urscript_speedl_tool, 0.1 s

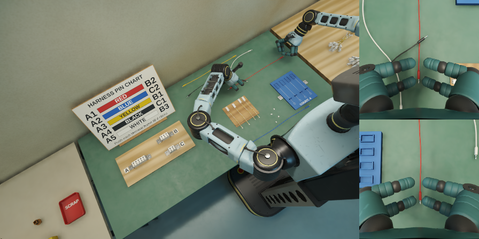R 461 1003 799, -45 85 -27, -51 0 86, 10, tips 19 -14 107, 19 13 106, -19 13 106, -19 -13 106. L 194 1003 642, 46 85 27, 51 0 -86, 10, tips 19 14 107, 19 -13 106, -19 -13 106, -19 13 106. Base. Camera 1056, -11 92 39, 99 12 0

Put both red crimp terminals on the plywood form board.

speedl(in_tool([-0.016, 0.001, 0.014, 0.00, 0.00, 0.00]), a=5) # right
rq_move(222) # right
set_thumb([0.000, 0.000, 0.000]) # right
set_index([0.000, 0.000, 0.000]) # right
set_middle([0.000, 0.000, 0.000]) # right
set_ring([0.000, 0.000, 0.000]) # right
speedl(in_tool([-0.012, -0.005, 0.020, 0.00, 0.00, 0.00]), a=5) # left
rq_move(231) # left
set_thumb([0.000, 0.000, 0.000]) # left
set_index([0.000, 0.000, 0.000]) # left
set_middle([0.000, 0.000, 0.000]) # left
set_ring([0.000, 0.000, 0.000]) # left
set_base([0.000, 0.000, 0.00])
